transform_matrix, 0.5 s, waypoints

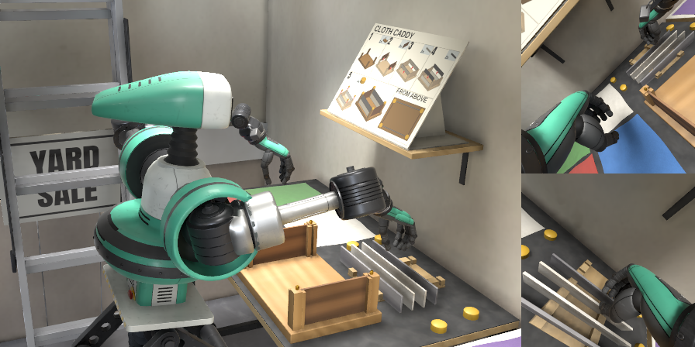R 637 18 920, 4 0 -100, 100 7 4, 15, tips 15 31 124, 22 62 126, 3 62 125, -13 62 121, -28 64 109. L 429 327 1028, 0 1 -100, -98 18 0, 30, tips 15 -25 125, 21 -70 126, 4 -70 125, -13 -69 121, -28 -72 109. Base. Camera -305 -1227 1660, 38 86 -34, 92 -40 2
right matrix: -0.066 0.997 0.042 0.637 0.998 0.066 -0.005 0.018 -0.008 0.042 -0.999 0.920; gripper: 0.015; thumb: 0.015 0.031 0.124; index: 0.022 0.062 0.126; middle: 0.003 0.062 0.125; ring: -0.013 0.062 0.121; little: -0.028 0.064 0.109
left matrix: -0.181 -0.983 -0.001 0.429 -0.983 0.181 0.005 0.327 -0.005 0.002 -1.000 1.028; gripper: 0.030; thumb: 0.015 -0.025 0.125; index: 0.021 -0.070 0.126; middle: 0.004 -0.070 0.125; ring: -0.013 -0.069 0.121; little: -0.028 -0.072 0.109
base: 0.000 0.000 0.000

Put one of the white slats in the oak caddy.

right matrix: -0.112 0.992 0.051 0.646 0.994 0.112 -0.001 0.023 -0.007 0.051 -0.999 0.867
left matrix: -0.181 -0.983 -0.001 0.428 -0.983 0.181 0.005 0.327 -0.004 0.002 -1.000 1.028; ring: -0.012 -0.069 0.121; little: -0.028 -0.071 0.109
